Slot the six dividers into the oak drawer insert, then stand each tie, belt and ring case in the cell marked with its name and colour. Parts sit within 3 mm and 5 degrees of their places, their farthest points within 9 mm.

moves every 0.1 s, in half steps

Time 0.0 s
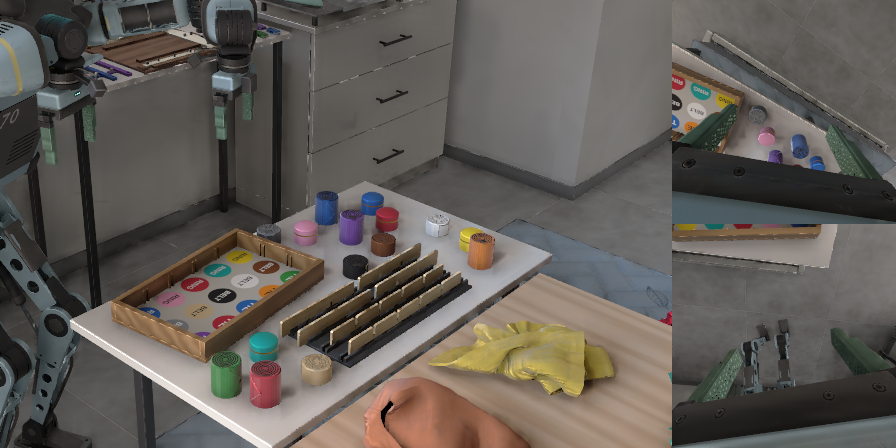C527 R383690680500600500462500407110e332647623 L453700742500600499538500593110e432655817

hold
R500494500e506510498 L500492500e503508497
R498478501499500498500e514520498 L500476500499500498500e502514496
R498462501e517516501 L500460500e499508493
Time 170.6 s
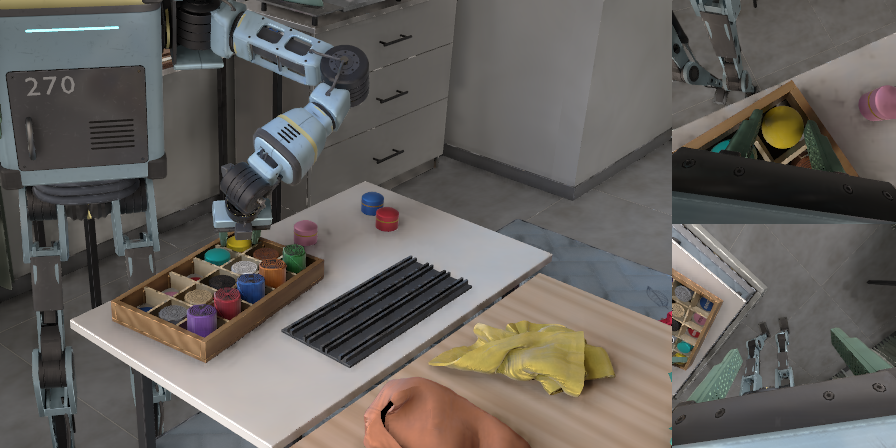C527 R348667637500600500403500475110e279645645 L458744700489583555598500519053e509662720

L504462502e508476509
L520454514
L540456529500500500514
L559470541
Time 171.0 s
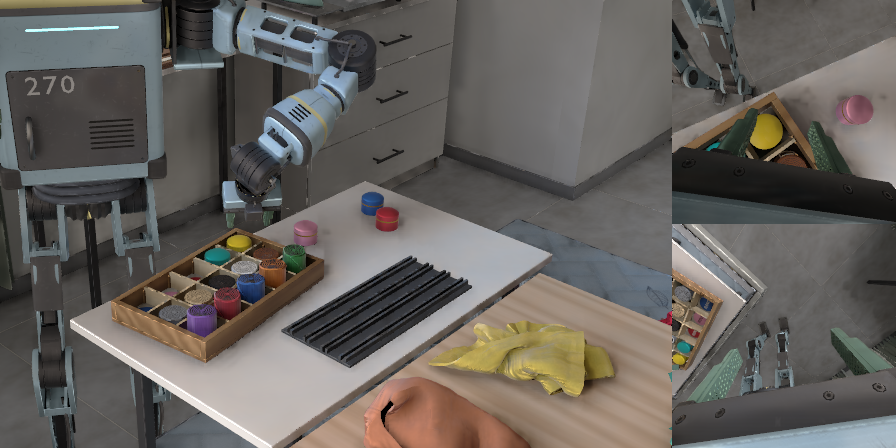C527 R348667637500600500403500475110e279645646 L464735704489583555598500519067e513657727

L574484550
L581494557
L579498556
L579506556
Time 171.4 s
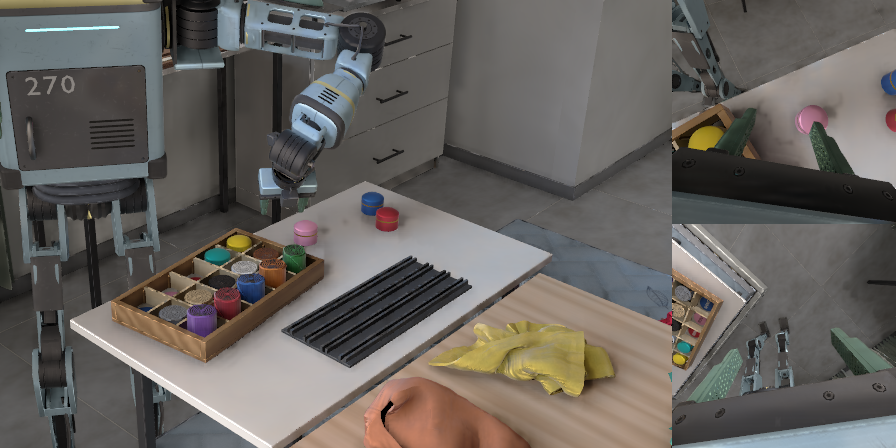C527 R348667637500600500403500475110e279645646 L481734716489583555598501519067e517653746

L576514551
L554524535
L530530519502500499500
L512520508
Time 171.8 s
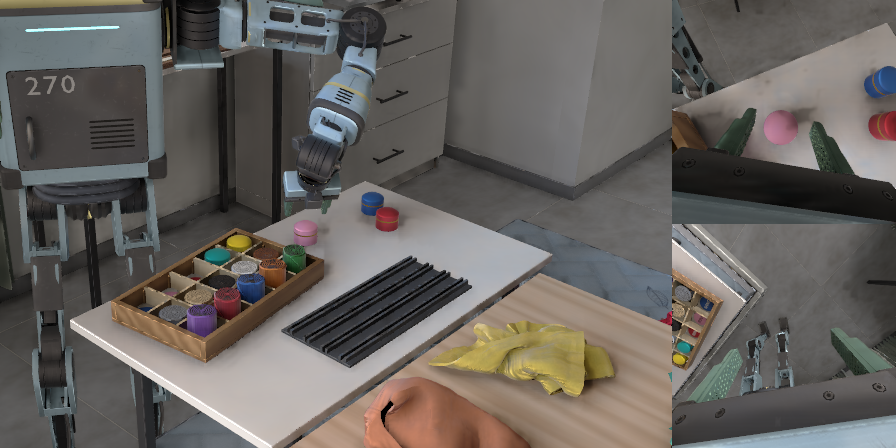C527 R348667637500600500403500475110e279645646 L491739724489582555598500519067e518653756

hold
hold
hold
L497524500
L497546500
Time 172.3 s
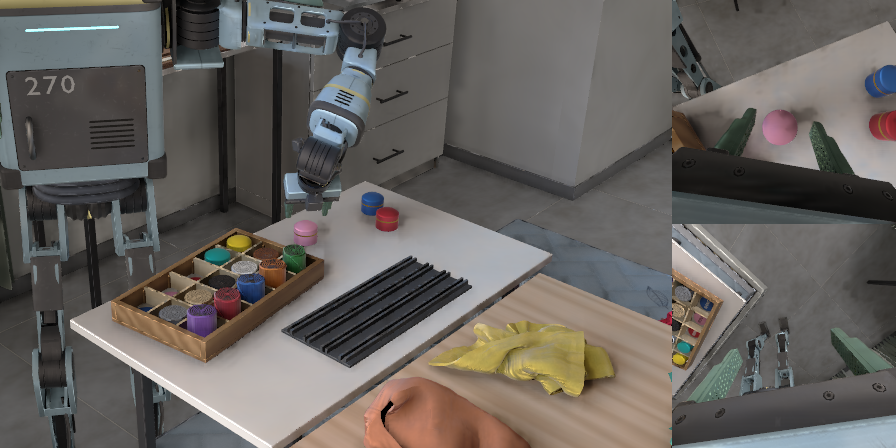C527 R348667637500600500403500475110e279645646 L491741723489583555598500519067e518653755

L498540501
L500522500e500502484
L500510500
hold
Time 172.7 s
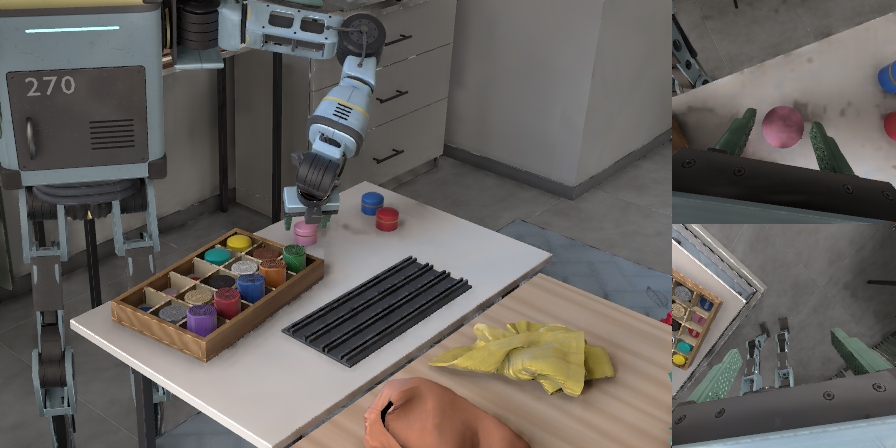C527 R348667637500600500403500475110e279645645 L491747724489583555598500519067e518655751

hold
L500500500500500500480
hold
hold
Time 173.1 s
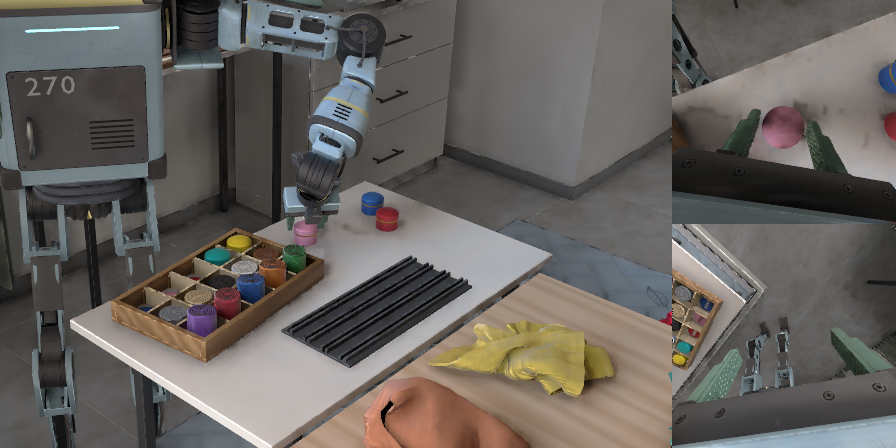C527 R348667637500600500403500475110e279645645 L491747724489583555598500519050e517655751

hold
hold
hold
L499476498
L496452495
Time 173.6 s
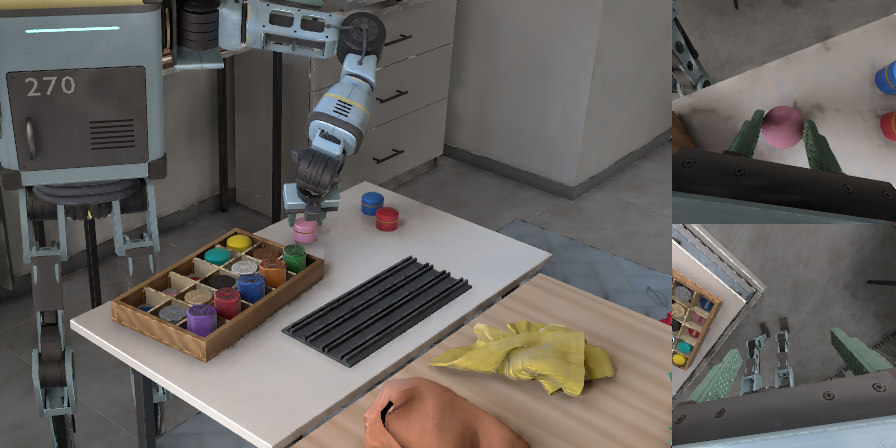C527 R348667637500600500403500475110e279645645 L491744723489583555598500519049e518654752

L480436480
L462430462
L445444442
L434466430
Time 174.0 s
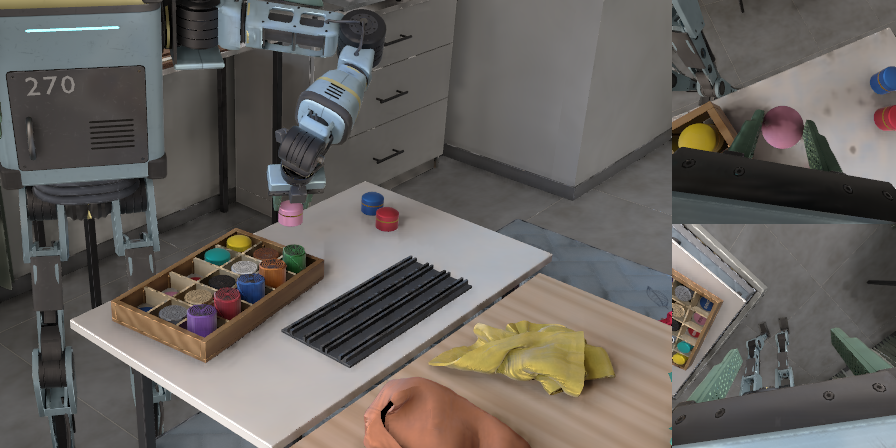C527 R348667637500600500403500475110e279645645 L482731714490583555598500519049e518652749

L431484425e487502405
L429492424
L429498424
L428502425
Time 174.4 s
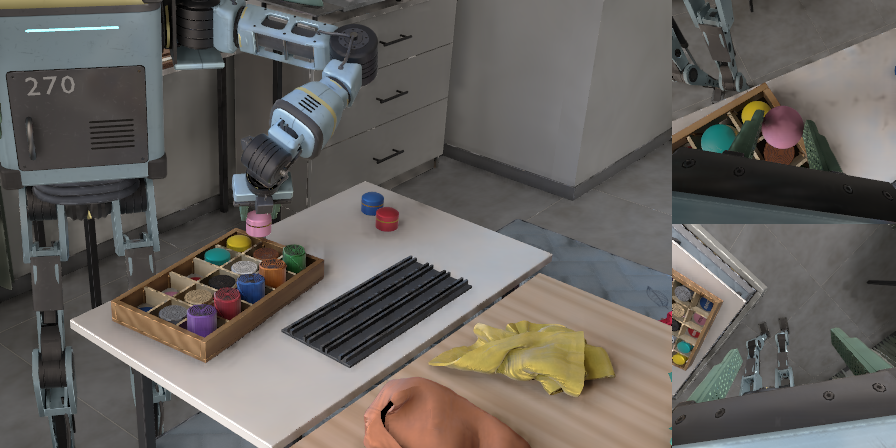C527 R348667637500600500403500475110e279645645 L466729697490582556598500519049e513654727

L428500425
L426500423e454508410
L428500425e447506414
L429500424e442508420
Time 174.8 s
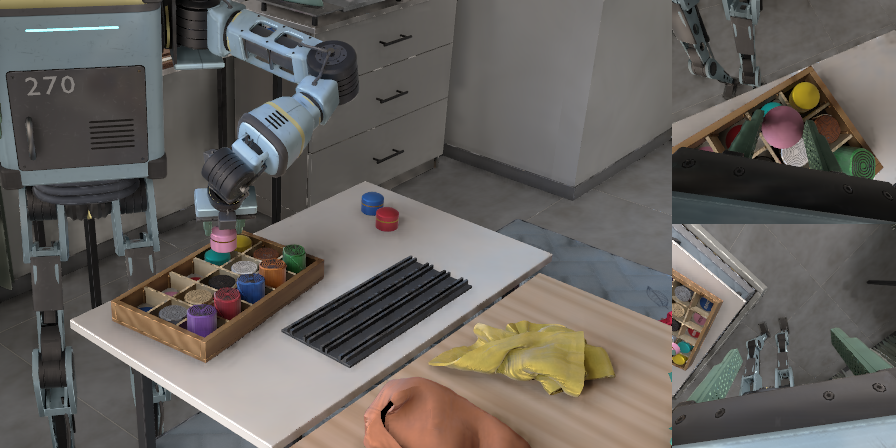C527 R348667637500600500403500475110e279645645 L450729680489582556598500519049e503656707

L429500424e438510424
L429502426e433514428
L431504425e429514432
L433508428e425514440
